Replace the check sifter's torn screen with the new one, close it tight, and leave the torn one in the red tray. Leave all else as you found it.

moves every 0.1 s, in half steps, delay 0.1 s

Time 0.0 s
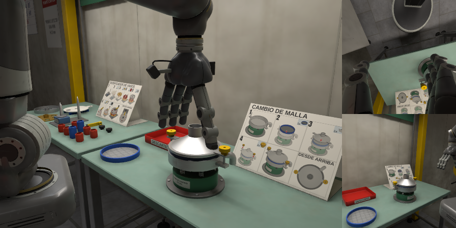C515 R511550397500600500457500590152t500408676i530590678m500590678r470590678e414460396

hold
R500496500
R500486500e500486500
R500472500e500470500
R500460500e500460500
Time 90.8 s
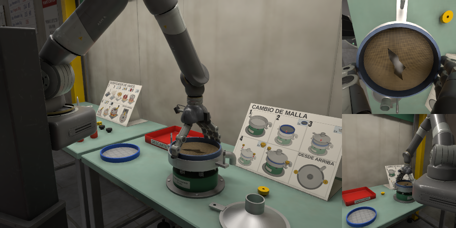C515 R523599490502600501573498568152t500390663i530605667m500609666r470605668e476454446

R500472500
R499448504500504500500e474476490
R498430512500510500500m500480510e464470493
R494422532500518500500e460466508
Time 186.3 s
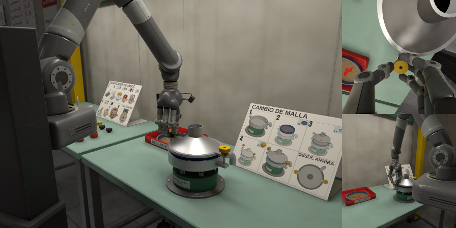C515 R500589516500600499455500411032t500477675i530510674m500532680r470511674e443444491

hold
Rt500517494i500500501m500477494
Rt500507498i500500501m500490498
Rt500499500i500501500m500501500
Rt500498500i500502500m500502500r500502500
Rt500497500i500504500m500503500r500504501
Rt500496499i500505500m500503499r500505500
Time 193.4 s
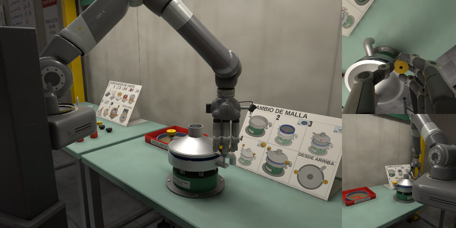C515 R546589467500600501491501400032t500477675i530510674m500532679r470511674e471456479

R501500496500546500500
R502500494500552500500
R502498492503554499500
R502498492502556501500t500521491m500471490
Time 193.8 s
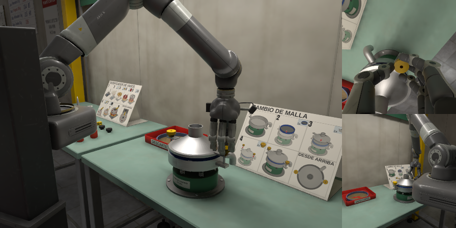C515 R547589467501600501457501410031t500478674i530508673m500532679r470511674e471458484

R497500495500552500500
R497500495500534500500
hold
hold
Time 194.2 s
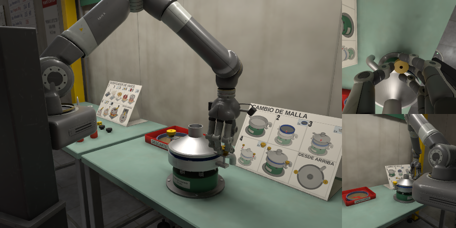C515 R547589467501600501437501422032t500477674i530508673m500532679r470511674e471460487

R501500498500500500500
hold
hold
hold
R500500500500500500500
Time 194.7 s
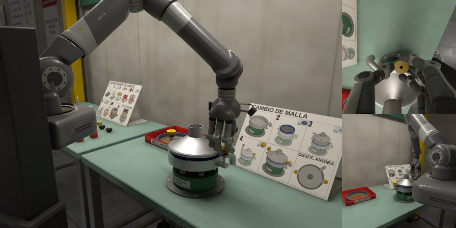C515 R547589467500600501438501421032t500478674i530508673m500533679r470511674e471460487

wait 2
Rt500523491i500499500m500467489r500498500
Rt500521492m500473492
Rt500510497i500499500m500484496r500499500
Rt500499500i500501500m500499500r500501500
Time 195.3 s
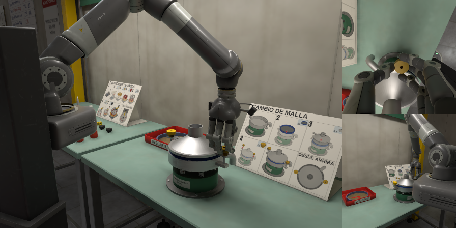C515 R547589467500600500439500421033t500478675i530508673m500533680r470509674e471460487

Rt500498500i500502500m500501500r500503500
Rt500497500i500504500m500502500r500505500
Rt500497499i500505500m500503499r500506500
Rt500490500i500516502m500507499r500515502
Rt500487501i500525504m500507499r500518504
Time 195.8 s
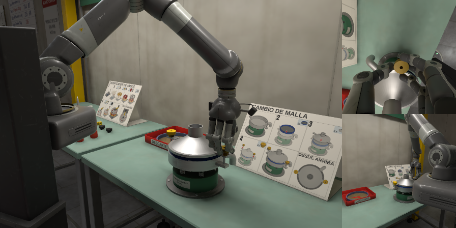C515 R547589467500600500438501421039t500474675i530512673m500536679r470514674e471460487

Rt500490501i500522504m500502499r500516503
Ri500513503m500497499r500511502
Rm500494499r500506501
R499488497500504500500t500494500i500506501m500501500r500509501
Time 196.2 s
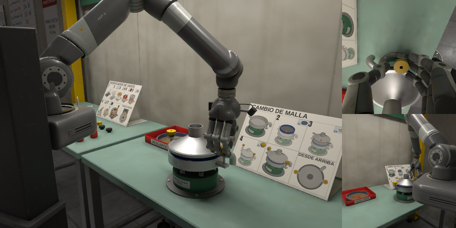C515 R547589467500600501438501421052t500464675i530535678m500539678r470532677e471460487

R495468496500506500500
R495442496t500495500m500503500
R499420496
R506412487
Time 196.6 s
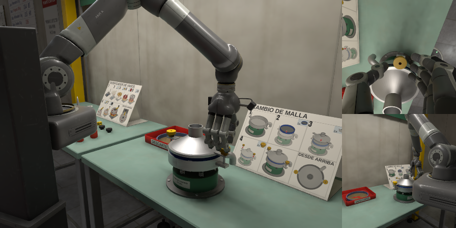C515 R546580466501600501436501423058t500459675i530540678m500540678r470539678e465454485

R514412475i500501500r500501500
R525424455t500490500i500509500m500509500r500509500
R533442435t500484500i500516500m500515500r500516500
R539466424i500514500m500514500
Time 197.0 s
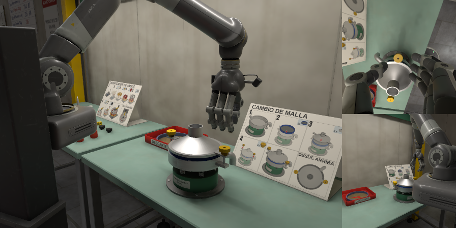C515 R550562459501600501436501423066t500455676i530544678m500544678r470544678e464450480

R541486423
R533498435
R523500455
R513500473
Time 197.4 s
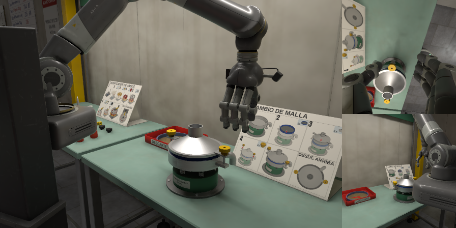C515 R558559444500600501436500423089t500443675i530555678m500555678r470555678e471454474

R507498485
R504500495
hold
R500500500
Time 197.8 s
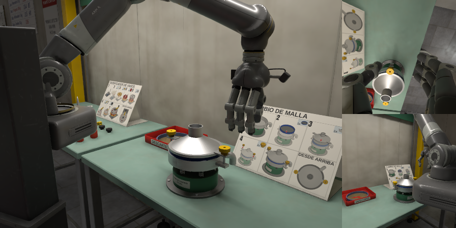C515 R559559441500600501436501423089t500443675i530555678m500555678r470555678e473455473

hold
hold
hold
hold
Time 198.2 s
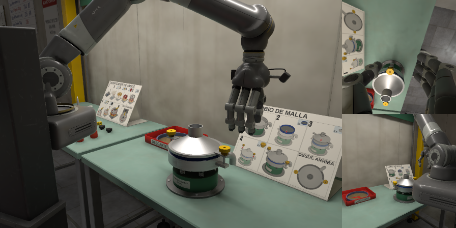C515 R559559441500600501436501423089t500443675i530555678m500555678r470555678e472455473

hold
hold
hold
hold
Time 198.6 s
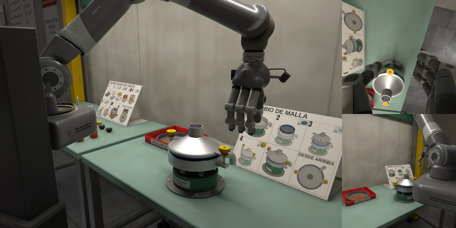C515 R559559441500600501436501423089t500443675i530555678m500555678r470555678e472455473

done
